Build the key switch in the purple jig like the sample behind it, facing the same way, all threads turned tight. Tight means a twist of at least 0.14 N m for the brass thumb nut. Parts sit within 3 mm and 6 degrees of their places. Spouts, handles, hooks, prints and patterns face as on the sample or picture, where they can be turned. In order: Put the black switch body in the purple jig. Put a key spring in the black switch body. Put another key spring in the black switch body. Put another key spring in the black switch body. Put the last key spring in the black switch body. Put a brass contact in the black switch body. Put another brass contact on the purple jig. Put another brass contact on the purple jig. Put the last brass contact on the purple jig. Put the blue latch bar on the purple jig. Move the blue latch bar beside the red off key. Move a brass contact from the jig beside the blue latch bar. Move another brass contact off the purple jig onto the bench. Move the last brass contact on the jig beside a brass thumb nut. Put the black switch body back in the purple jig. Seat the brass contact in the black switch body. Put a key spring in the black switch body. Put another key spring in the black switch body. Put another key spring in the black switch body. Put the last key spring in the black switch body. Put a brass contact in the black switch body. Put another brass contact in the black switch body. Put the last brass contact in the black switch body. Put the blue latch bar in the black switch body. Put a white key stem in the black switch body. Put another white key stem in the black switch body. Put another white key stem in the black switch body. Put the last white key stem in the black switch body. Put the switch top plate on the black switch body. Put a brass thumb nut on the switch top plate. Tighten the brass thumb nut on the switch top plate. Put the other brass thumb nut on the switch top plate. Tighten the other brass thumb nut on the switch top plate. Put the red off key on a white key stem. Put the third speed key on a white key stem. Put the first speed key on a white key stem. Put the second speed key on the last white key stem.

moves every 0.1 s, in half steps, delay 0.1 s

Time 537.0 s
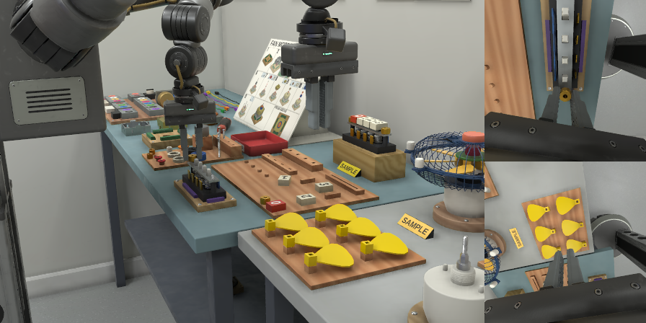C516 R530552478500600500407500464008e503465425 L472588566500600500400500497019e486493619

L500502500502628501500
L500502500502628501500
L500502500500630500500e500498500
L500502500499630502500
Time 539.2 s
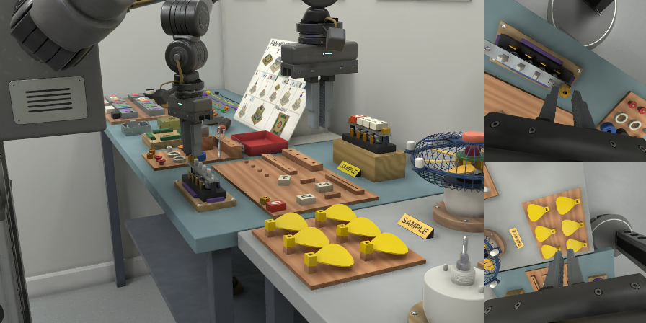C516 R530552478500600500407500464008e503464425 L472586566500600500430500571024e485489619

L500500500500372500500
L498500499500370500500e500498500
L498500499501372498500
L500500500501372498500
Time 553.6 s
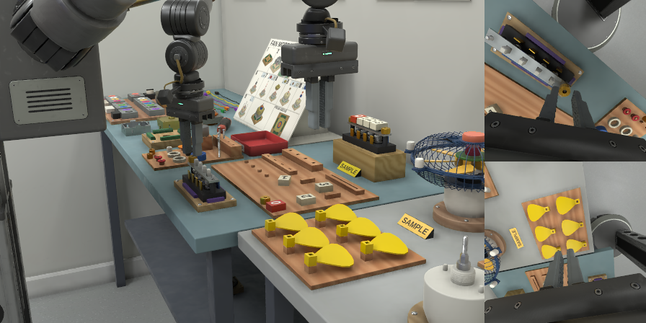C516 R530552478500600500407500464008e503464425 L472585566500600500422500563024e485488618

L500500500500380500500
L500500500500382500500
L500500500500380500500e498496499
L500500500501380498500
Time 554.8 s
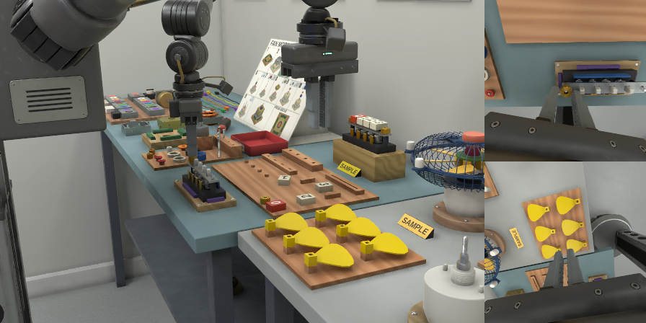C516 R530552478500600500407500464008e503464425 L471586566499600500522500403024e485488619

L498500499500382500500
L500498500500380500500
L500500500502380501500
L500500500502380501500e500496496
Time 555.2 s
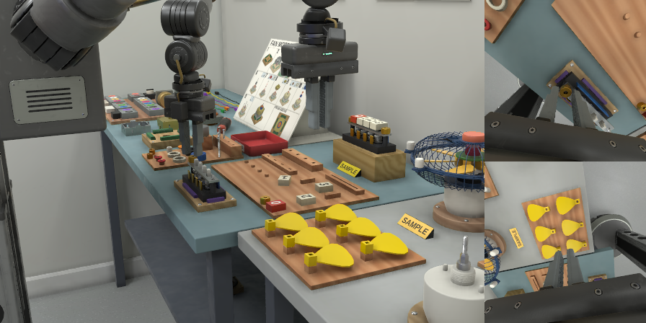C516 R530552478500600500407500464008e503464425 L471586566500600500587500450024e485488618

L500500500500382500500
L500500500500384500500
L497512501500404500500
L499520502500430500500
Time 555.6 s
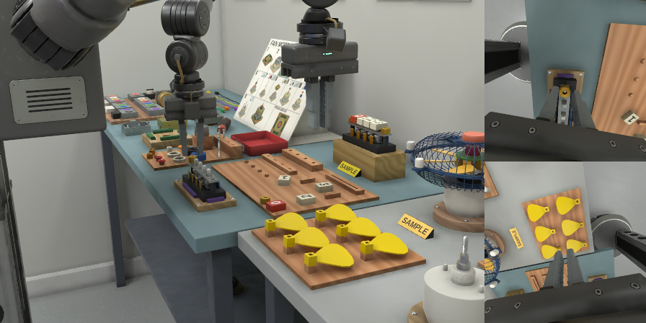C516 R530552478500600500407500464008e503464425 L472586566500600500596500529024e485488618

L500518500500460500500
hold
hold
hold
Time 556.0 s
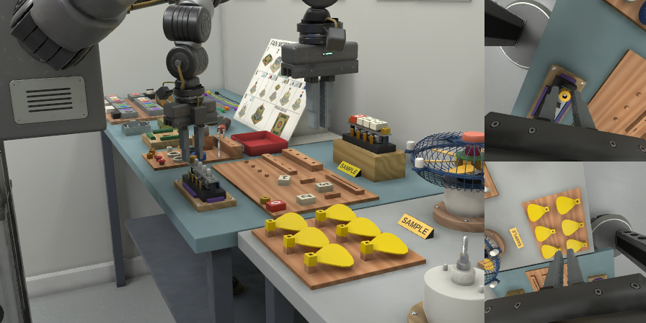C516 R531552478500600500407500464008e503464425 L472589566499600500581500559024e486491618

L499498502500500500476
hold
L500500500
hold
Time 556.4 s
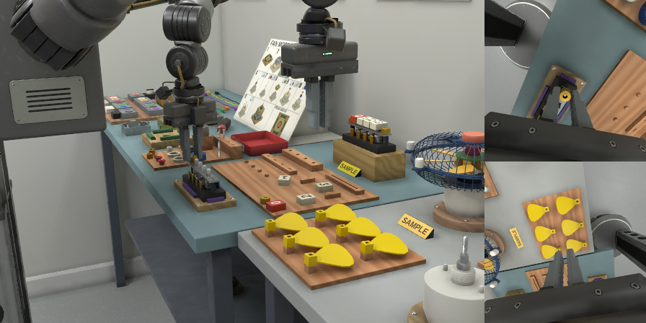C516 R530552478500600500407500464008e503464425 L471588566499600500581500559019e486491618

L500500500500510500500
L500500500500550500500e499494497
L500500500500596500500
L500502500500622500500
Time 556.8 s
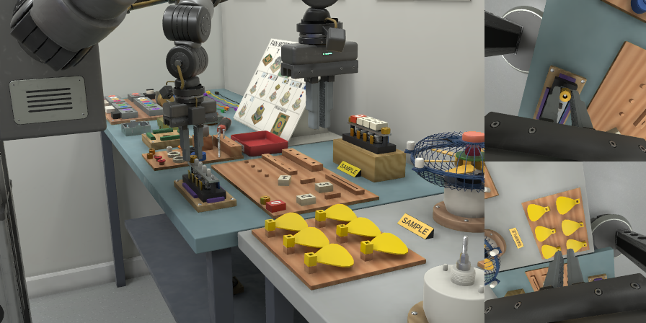C516 R530552478500600500407500464008e503464425 L472589566500600500592500540019e485491618

L498502499500628500500e502500497
L498502499499628502500
L498502499499630502500
L498502499499630502500e500502500
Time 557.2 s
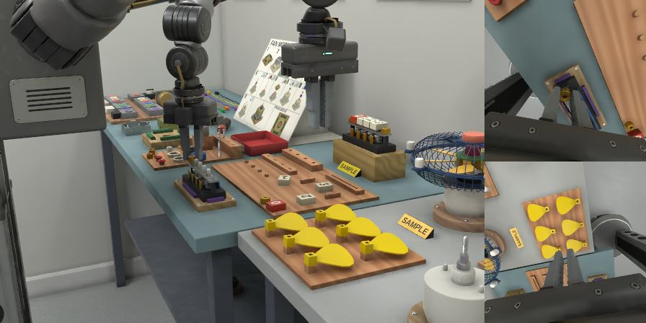C516 R530552478500600500407500464008e503464425 L472589566500600500589500455019e486490617

L497502501499630502500
L497502501499628502500
L497502501500630500500e501498498
L497502501500630500500
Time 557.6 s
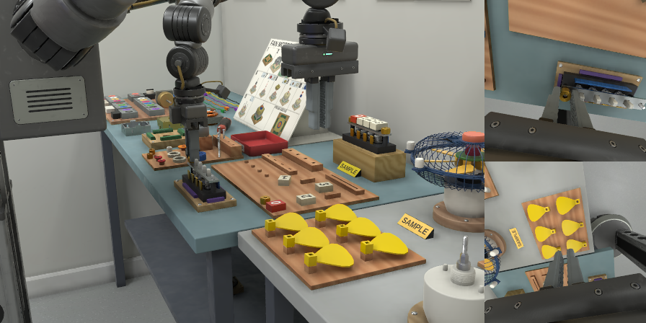C516 R531552478500600500407500464008e503464425 L472589566500600500521500402019e486490618

L499502502499632502500
L499502502499632502500e499500502
L499502502499630502500
L499502502500630500500
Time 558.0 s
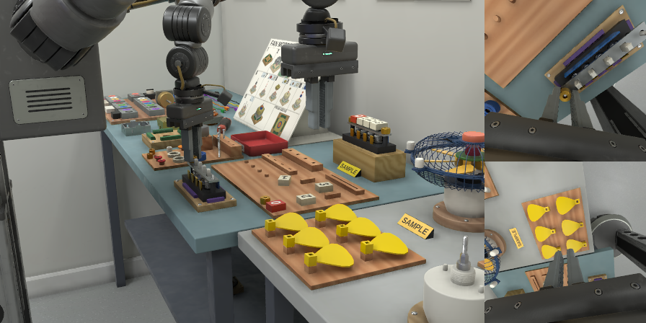C516 R530552478500600500407500464008e503464425 L472589566500600500436500423019e486490617

L499502502499628502500
L499502502499630502500e500498504
L499502502499630502500
L501502503500630500500
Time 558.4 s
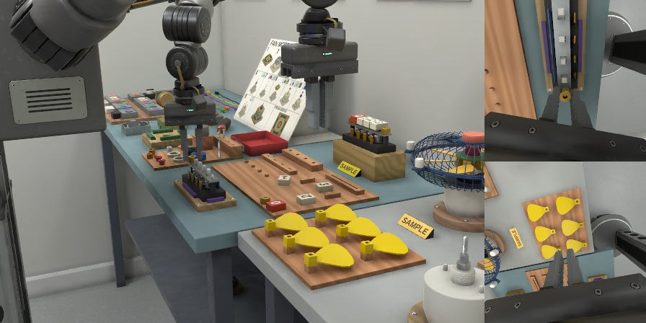C516 R530552478500600500407500464008e503464425 L471589566500600500400500501019e485490617

L501502503500630500500
L501502503499628502500e499498502
L501502503499630502500
L501502503500630500500
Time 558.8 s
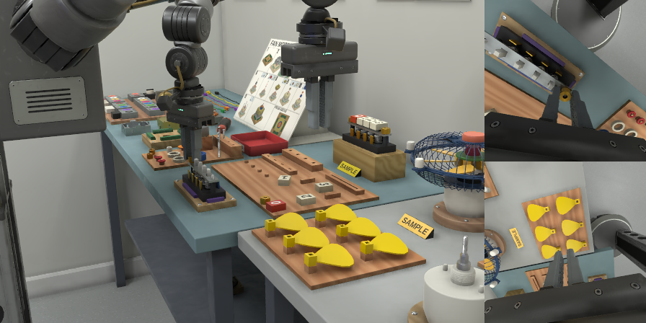C516 R530552478500600500407500464008e503465425 L471589566500600500439500579019e485490617

L502502501500622500500
L500502500500580500500
hold
L500502500500506500500
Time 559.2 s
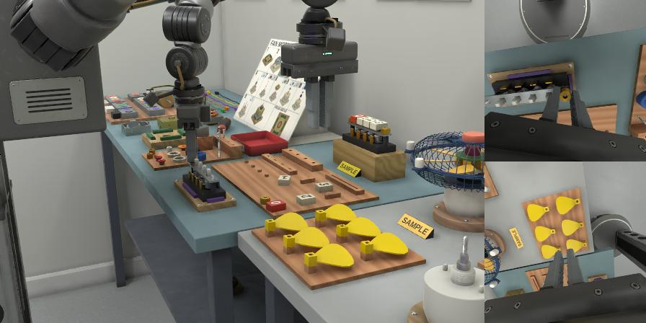C516 R530552478500600500407500464008e503465425 L471589566500600500502500600019e485490618

hold
L500502500500500500500
hold
L500502500500500500510
L500502500500500500505
hold
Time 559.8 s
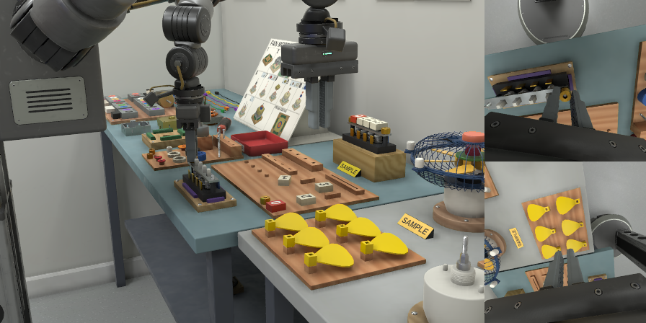C516 R530552478500600500407500464008e503465425 L471589566500600500504500600024e485490617

L500500500500498500500
hold
hold
L500492500500488500500
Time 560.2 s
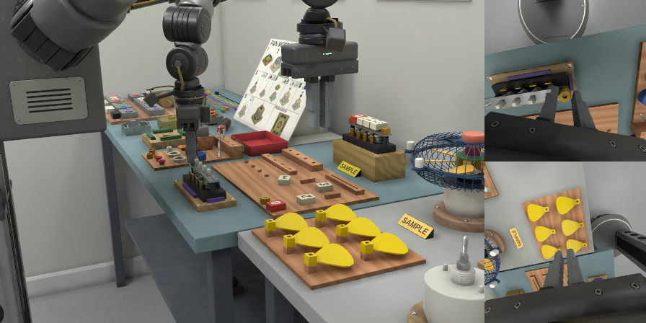C516 R530552478500600500407500464008e503465425 L472589566500600500503500600024e485490617

L500480500500464500500
L500476500500432500500e493470503
L500486500500402500500
L499496502500384500500
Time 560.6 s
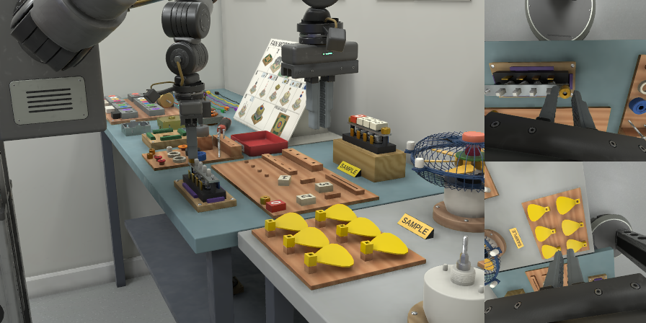C516 R530552478500600500407500464008e503465425 L472586566500600500480500598024e485487618

L500500500500378500500
L500500500500374500500
L500500500502372501500e500496496
L500500500502374501500
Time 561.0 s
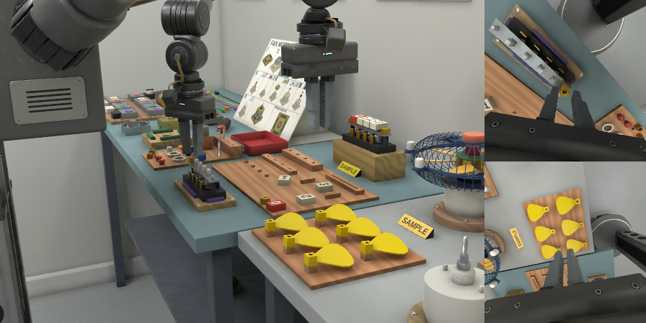C516 R530552478500600500407500464008e503465425 L472586566500600500415500552024e485487618

L500500500501374498500
L500500500501376498500
L499500502500374500500e498496499
L499500502500376500500
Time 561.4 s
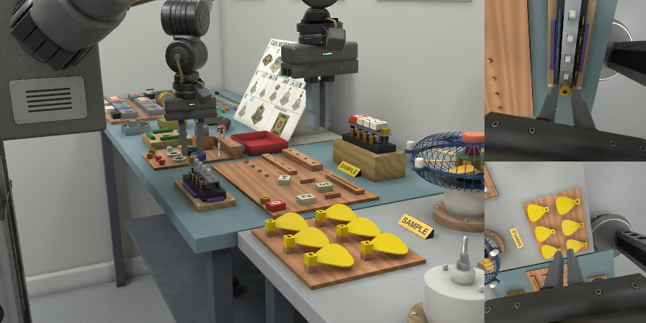C516 R530552478500600500407500464008e503464425 L472586566500600500405500468024e485487618

L500500500500374500500
L501500498500376500500
L500500500500374500500
L499500502502374501500e499494497
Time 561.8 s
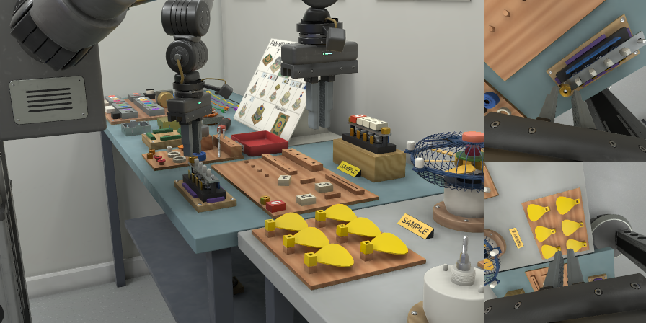C516 R530552478500600500407500464008e503464425 L472586566500600500463500407024e485487618

L499500502502374501500
L500500500503376499500
L499500497501376498500
L500500500500374500500
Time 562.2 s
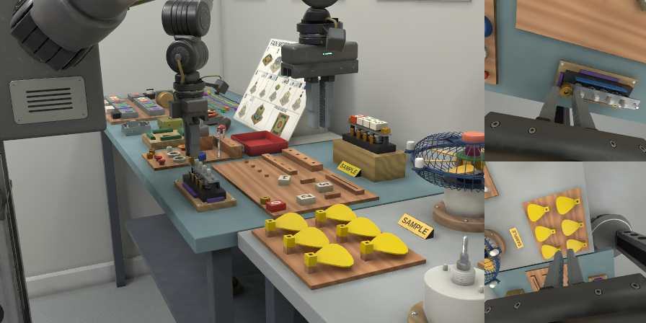C516 R530552478500600500407500464008e503464425 L472586566499600500547501412024e485487618

L499500502500374500500e499496502
L499500502500374500500
L500498500500374500500
L501506498500386500500
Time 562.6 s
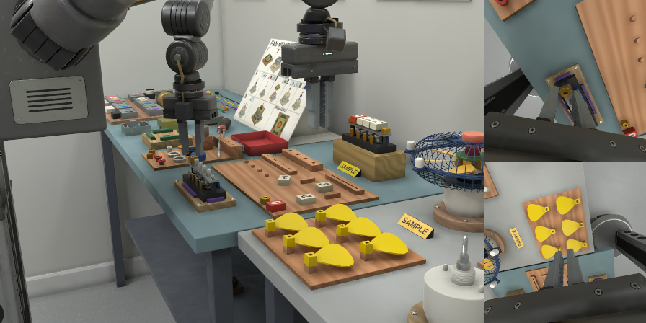C516 R530552478500600500407500464008e503464425 L472586566500600500598500478024e485487618

L500518500502410501500
L499522502502444501500
L500512500500474500500
L500504500
